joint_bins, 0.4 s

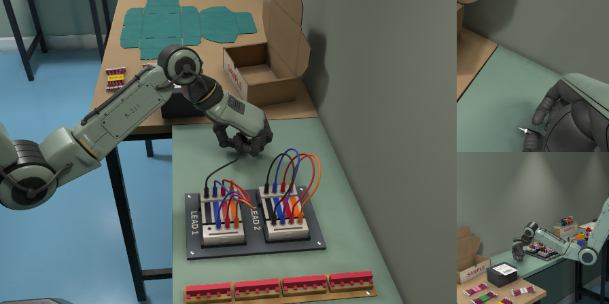R joints -28 16 101 -20 -85 39, 624 237 9, 2 10 -99, 97 -22 0, 6, tips 22 38 129, 24 75 131, 8 52 90, -13 48 79. Torso joints 557. Base. Camera 516 -525 633, 8 77 -64, 100 -9 1

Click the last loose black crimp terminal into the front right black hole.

128 127 127 128 130 128 15 128 128 128 128 128 128 128 128 128 128 128 128 128 128 128 128
